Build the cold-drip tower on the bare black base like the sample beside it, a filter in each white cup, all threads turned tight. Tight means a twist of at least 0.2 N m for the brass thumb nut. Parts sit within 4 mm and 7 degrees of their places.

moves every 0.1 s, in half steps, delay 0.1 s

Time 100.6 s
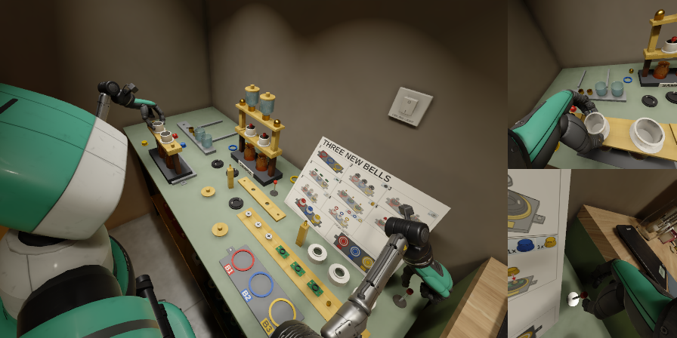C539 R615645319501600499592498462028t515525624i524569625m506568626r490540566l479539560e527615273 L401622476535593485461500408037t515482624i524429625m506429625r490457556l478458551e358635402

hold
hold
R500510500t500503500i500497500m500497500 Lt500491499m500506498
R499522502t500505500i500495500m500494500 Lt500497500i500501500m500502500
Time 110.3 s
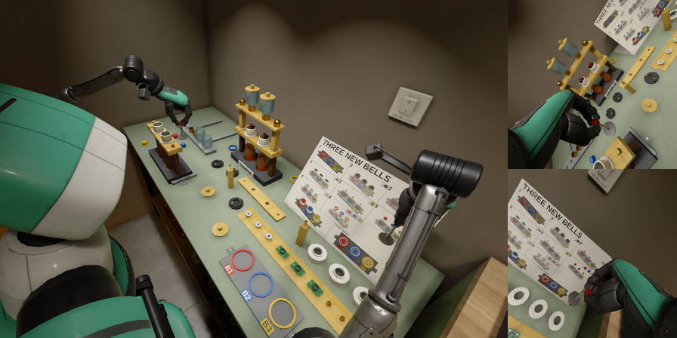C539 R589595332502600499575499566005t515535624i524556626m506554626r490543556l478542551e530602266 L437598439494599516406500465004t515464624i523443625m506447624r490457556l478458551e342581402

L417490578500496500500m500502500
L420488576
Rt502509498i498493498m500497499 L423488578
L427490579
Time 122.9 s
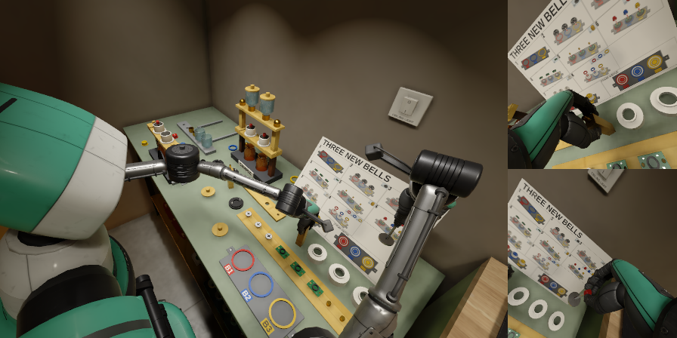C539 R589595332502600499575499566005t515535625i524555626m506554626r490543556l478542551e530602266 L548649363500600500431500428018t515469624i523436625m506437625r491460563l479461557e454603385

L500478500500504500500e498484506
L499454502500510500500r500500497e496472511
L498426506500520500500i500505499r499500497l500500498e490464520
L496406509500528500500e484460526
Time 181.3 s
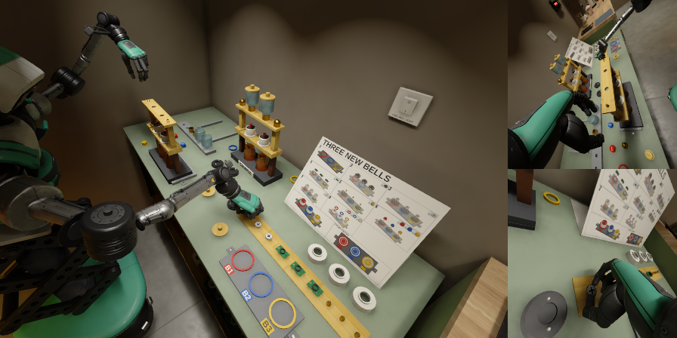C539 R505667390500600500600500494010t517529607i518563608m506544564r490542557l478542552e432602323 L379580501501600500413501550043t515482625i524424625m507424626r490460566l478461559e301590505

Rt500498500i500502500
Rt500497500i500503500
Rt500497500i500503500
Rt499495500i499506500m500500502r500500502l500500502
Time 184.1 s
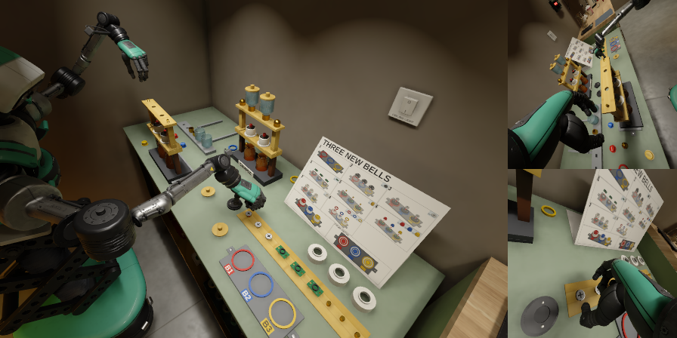C539 R505655390500600500600500494041t517511619i517587622m505548598r490540566l478539560e432599321 L379580501501600500413501550043t515482625i524424625m507424626r490460566l478461559e301590505

Rt499487500i505507500m501538509
Rt499495499i503503500m501518501
hold
hold
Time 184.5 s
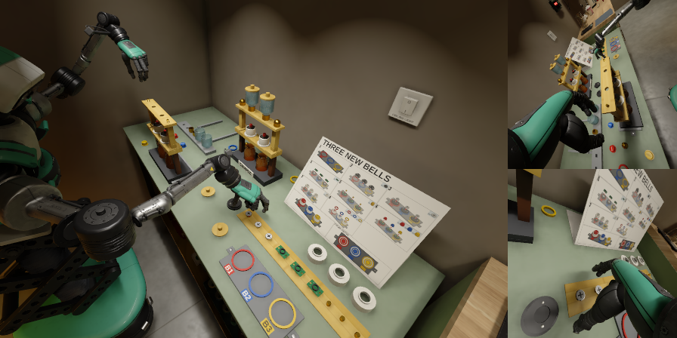C539 R505655390500600500600500494096t516488623i523606624m506603626r490540566l478539560e432599321 L379580501501600500413501550043t515482625i524424625m507424626r490460566l478461559e301590505

R481486495498500499500t499508502i500497501m500498500 L520506493
R459470491496500500500t500514502i500492501m500491500 L544512485
R444444489493500502500t500516501i500489500m500489499 L572514474
R433426490489500502500t500511500m500489500e491472477 L591514468
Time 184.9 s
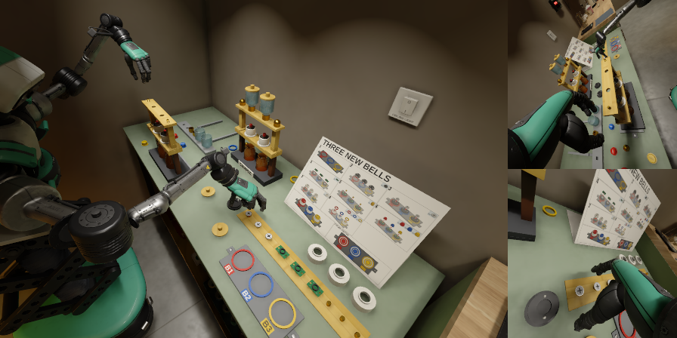C539 R501652389500600498600500494092t515494625i524601626m506603626r490540566l478539560e431598319 L384582500501600500413501550043t515482625i524424625m507424626r490460566l478461559e304590505

R425422482485500501500t500509499i500496498m500488500 L599518469501500503500
R418430473482500502500t500511500i500494499m500488500 L600522474
R411438468482500502500t500512500i500489500m500488500 L596524472
R406446466485500501500t500505500i500488500m500489500 L588524471
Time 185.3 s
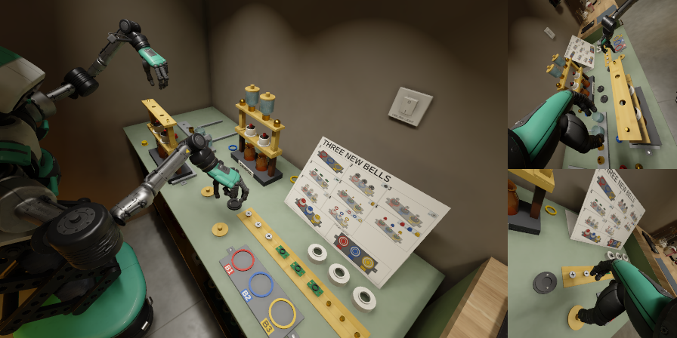C539 R486637386500599489600500494065t515509624i524591625m506587625r490540566l478539560e428593313 L404585494499600500413499550043t515482625i524424625m507424626r490460566l478461559e320588501

R405458475t500503500i500489500m500495500 L567516476
R408470482t500502500i500495500m500495500 L547508484
R425482489i500496500m500498500 L524502492
R446490490i500499500m500498500
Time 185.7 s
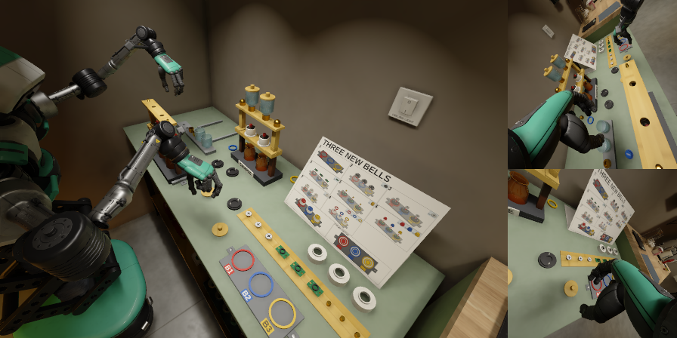C539 R466629380500599483600499494047t515515625i524577625m506578625r490540566l478539560e425592307 L419589489499600500413499550043t515482625i524424625m507424626r490460566l478461559e331587495

R472496494t500506499i500496499m500496499r500500498l501500498 L500500500
R490498498t500501500i500499500m500499500r501500500l501500500
Rm500501500r500500501
R500500500499500502500r500500501l500500501
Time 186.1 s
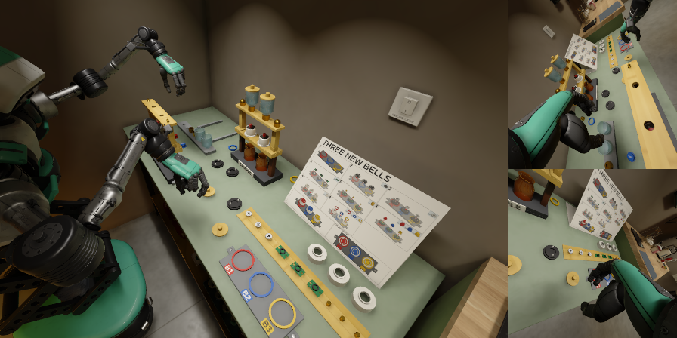C539 R459627379499599483600500494039t515520624i524574625m506574625r490540565l479539559e424592305 L420589488500600501413499550043t515482625i524424625m507424626r490460566l478461559e332587495

Ri500501500m500501500 B500500501
B504499508
B510498520
B517497535
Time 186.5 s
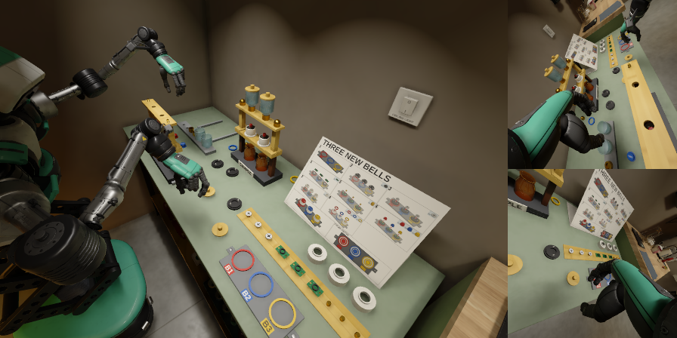C539 R459627380499598483600500495043t515518625i524576625m506576625r490540566l479539560e425592306 L419589489500600501413500549043t515482625i524424625m507424626r490460566l478461559e331587495

B524496548
B530496558
B533496565
B534496569
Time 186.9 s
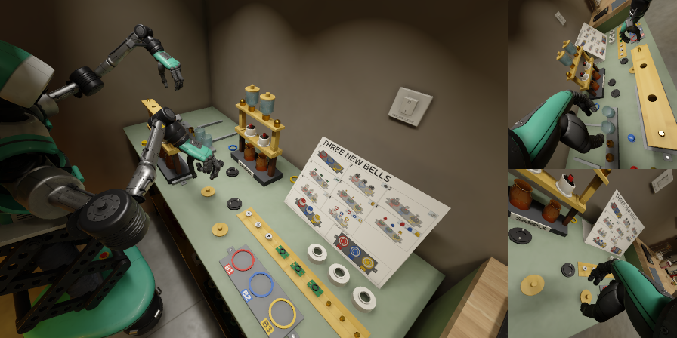C539 R465627404501598483600500508043t515518625i524576625m506576625r490540566l479539560e441592326 L412589507500600501407499537043t515482625i524424625m507424626r490460566l478461559e324587501

B534495571
B533495568
B531495562
B527496553
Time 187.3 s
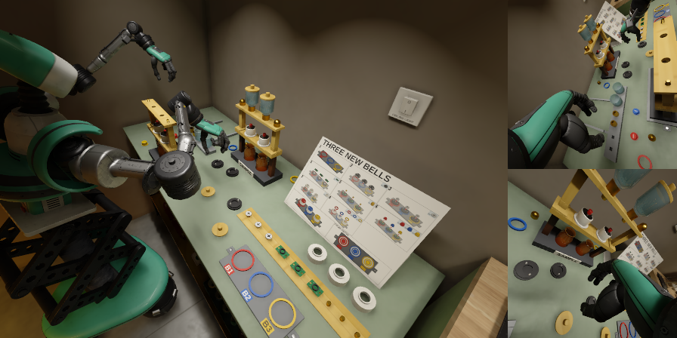C539 R469627443504598483596501528043t515518625i524576625m506576625r490540566l479539560e461592362 L395589533500600500402500518043t515482625i524424625m507424626r490460566l478461559e310587509

B521497542
L497498497 B513498528
B506499513
hold
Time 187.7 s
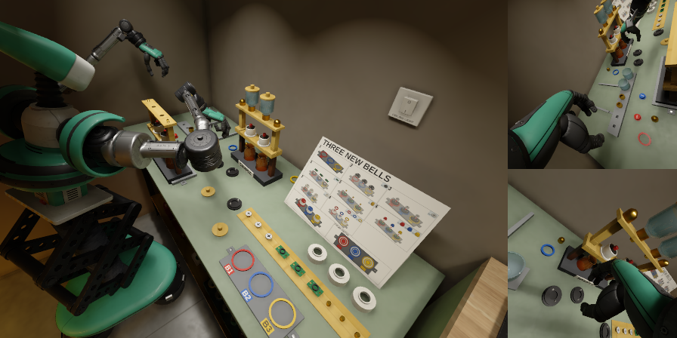C539 R467628468506598483592501540043t515518625i524576625m506576625r490540566l479539560e470592386 L382590548500600500400500505043t515482625i524424625m507424626r490460566l478461559e301587512

hold
hold
hold
R505498521
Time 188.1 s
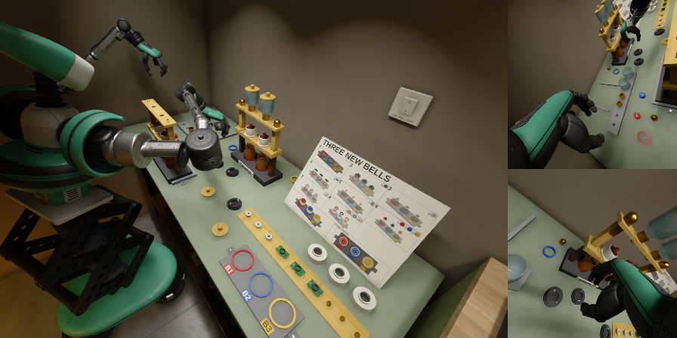C539 R467627468507598484591500541043t515518625i524576625m506576625r490540566l479539560e470592387 L382589547500600501400500504043t515482625i524424625m507424626r490460566l478461559e301587512

R508494541
R496494567500504500500
R481498585500506500500
R466502594501508498500
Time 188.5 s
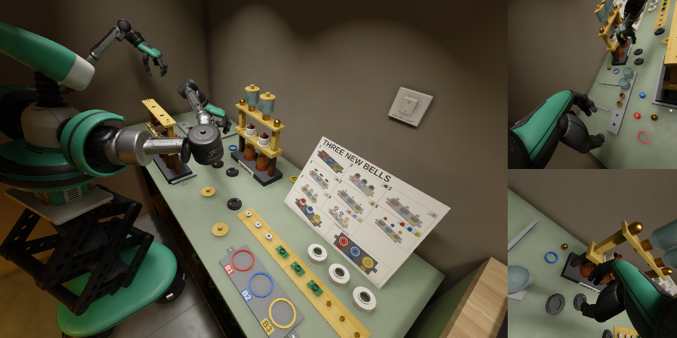C539 R467627476506598483592501540043t515518625i524576625m506576625r490540566l479539560e470591395 L382589547499600501400499504043t515482625i524424625m507424626r490460566l478461559e301587512

R464504595503508499500
R477508594502510501500e472490596
R500510590500510500500
R527514585501512498500
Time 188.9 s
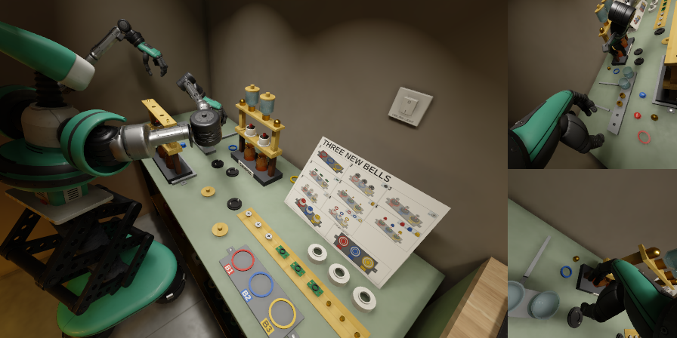C539 R461628497506598483594500534043t515518625i524576625m506576625r490540566l479539560e466590417 L382589547499600501400499504043t515482625i524424625m507424626r490460566l478461559e301587512

R552520577503512499500
R573524560503512499500
R587528542503512499500
R595534519501512498500e491508512
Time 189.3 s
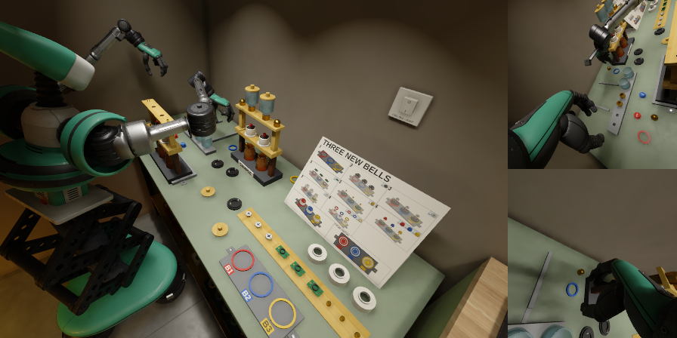C539 R471631513505598483597500525043t515518625i524576625m506576625r490540566l479539560e460591431 L382589547499600501400499504043t515482625i524424625m507424626r490460566l478461559e301587512

R601538500501512498500
R594548489503510499500
R582562486503508499500
R561572487501508498500
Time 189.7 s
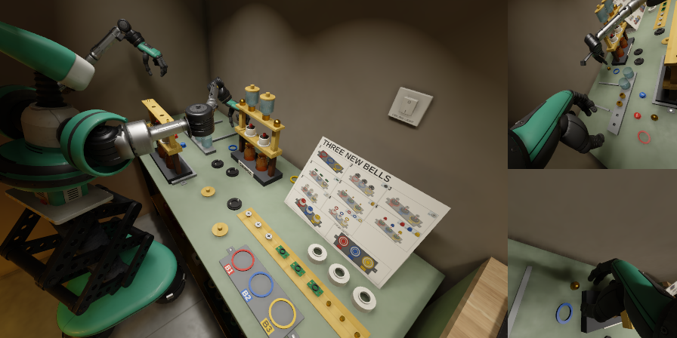C539 R491639515503598482599500517043t515518625i524576625m506576625r490540566l479539560e458594433 L382589547500600501400500504043t515482625i524424625m507424626r490460566l478461559e301587512

R540576490501506498500
R522564493501504498500
R510546495
R503522499
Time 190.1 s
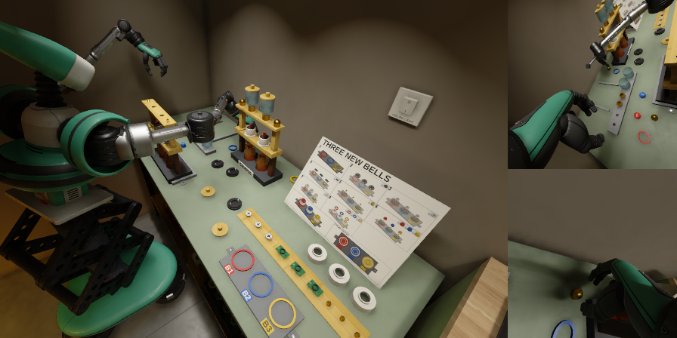C539 R500654513503598482599499512043t515518625i524576625m506576625r490540566l479539560e458600434 L382589547500600500400499504043t515482625i524424625m507424626r490460566l478461559e301587512

hold
R500498500
hold
R501502498t500503500i500498500m500497500
R500516500t500505500i500495500m500495500e498500499
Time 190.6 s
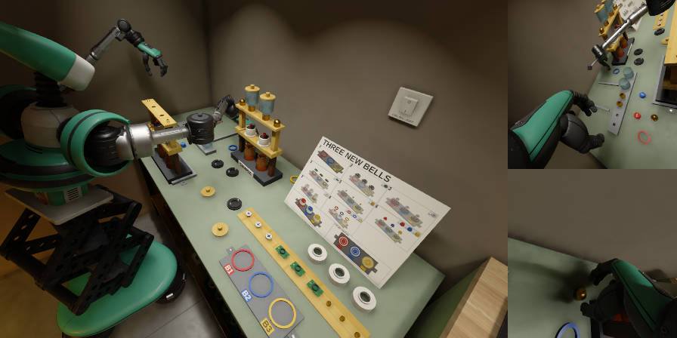C539 R501657513504598483599498512043t515518625i524576625m506576625r490540566l479539560e457602434 L382589547500600500400500504043t515482625i524424625m507424626r490460566l478461559e301587512

R498530499t500505500m500495500
R498534499t500505500i500495500m500495500
R498534499501500503500t500505500i500495500m500495500
R500520500m500495500
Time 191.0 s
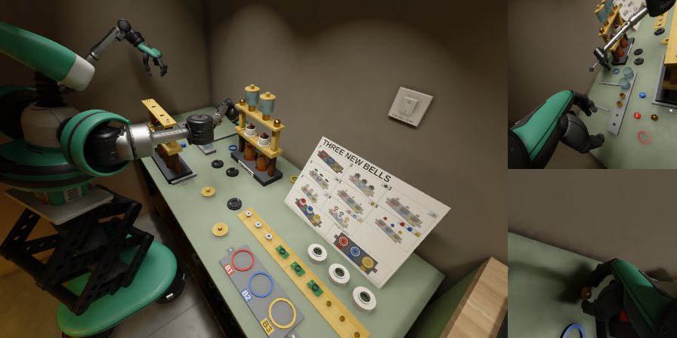C539 R500662513504598483599498512032t515523625i524571625m506570625r490540566l479539560e457603435 L382589547500600500400500504043t515482625i524424625m507424626r490460566l478461559e301587512

R500506500t500505500i500495500m500495500
Rt500505500i500496500m500495500
Rt500505500i500495500m500495500
Rt499500500i500495500m500500499
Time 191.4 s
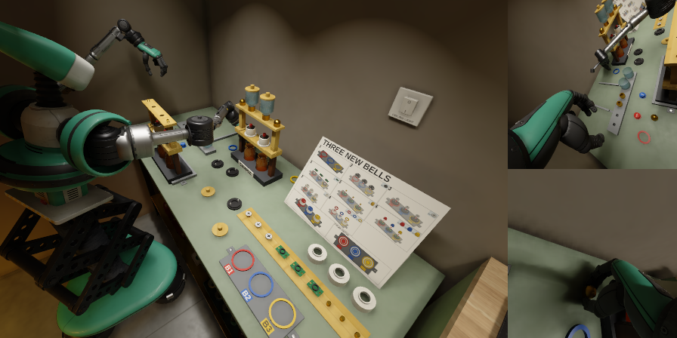C539 R500665513503599483599499512022t515528625i524566625m506565625r490540566l479539560e457604435 L382589547500600501400500504043t515482625i524424625m507424626r490460566l478461559e301587512

Ri500495500
Rt500506498i500498499m500497499
Rt501511497i499498499m500494499r500500498l500500498
Rt502516496i499496498m500493498r500500497l501500497
